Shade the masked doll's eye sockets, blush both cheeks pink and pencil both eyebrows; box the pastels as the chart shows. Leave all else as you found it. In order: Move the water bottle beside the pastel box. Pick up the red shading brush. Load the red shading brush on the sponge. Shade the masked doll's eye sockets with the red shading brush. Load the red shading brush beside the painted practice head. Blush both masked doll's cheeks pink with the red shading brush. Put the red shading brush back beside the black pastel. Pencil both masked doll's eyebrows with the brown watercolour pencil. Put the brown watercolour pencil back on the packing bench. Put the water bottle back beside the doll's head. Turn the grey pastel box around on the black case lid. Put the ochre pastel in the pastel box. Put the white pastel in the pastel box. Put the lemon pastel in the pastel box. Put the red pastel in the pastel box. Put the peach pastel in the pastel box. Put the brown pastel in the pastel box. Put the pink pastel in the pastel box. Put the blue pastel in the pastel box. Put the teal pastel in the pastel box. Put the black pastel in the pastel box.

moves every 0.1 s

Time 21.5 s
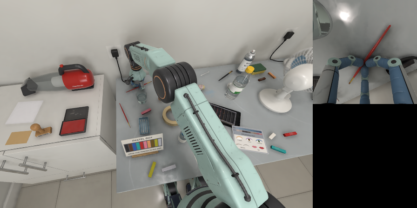C556 R473656392500600500449500586006t500488633i508506633m491506633e512570318 E490556

Rt500499500i496497500m504497500
Ri496497500m504497500
Rt500503498i497498497m503498497
Rt500505497i496497496m504498496
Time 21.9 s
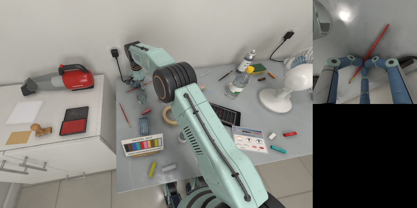C556 R473656392500600500449500586003t500486633i506504633m493504633e512570318 E490556

Ri495497496m505497496
Rt500505498
hold
hold
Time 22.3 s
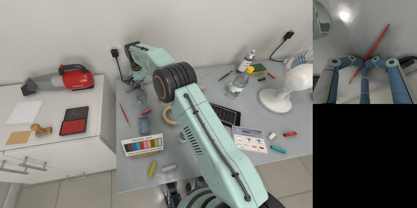C556 R473656392500600500449500586003t500488633i506504633m493504633e512570318 E490556

R500496500
R500492500500501501500
R500492500500504501500
R500497500499507502500
